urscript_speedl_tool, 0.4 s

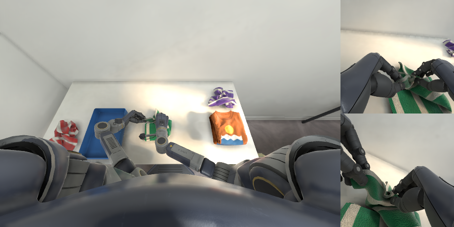R -81 686 328, -18 85 50, 10 -49 87, 1, tips 14 36 125, 21 52 126, 1 52 126, -12 47 122, -28 49 109. L -163 652 302, 77 64 1, 1 0 -100, 0, tips 17 -37 125, 21 -51 126, 9 -53 127, -13 -47 122, -27 -49 110. Base. Head 0 62. Camera 746, 0 88 47, 100 0 0

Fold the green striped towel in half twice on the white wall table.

speedl(in_tool([-0.006, -0.002, -0.003, 0.00, 0.00, 0.00]), a=5) # right
rq_move(255) # right
set_thumb([0.000, 0.000, 0.000]) # right
set_index([0.000, 0.000, 0.000]) # right
set_middle([0.000, 0.000, 0.000]) # right
set_ring([0.000, 0.000, 0.000]) # right
set_little([0.000, 0.000, 0.000]) # right
speedl(in_tool([0.003, 0.005, 0.004, 0.00, 0.00, 0.00]), a=5) # left
rq_move(253) # left
set_thumb([0.000, 0.000, 0.000]) # left
set_index([0.000, 0.000, 0.000]) # left
set_middle([0.000, 0.000, 0.000]) # left
set_ring([0.000, 0.000, 0.000]) # left
set_little([0.000, 0.000, 0.000]) # left
set_base([0.004, 0.006, -0.003])
set_head([0.00, 0.00])
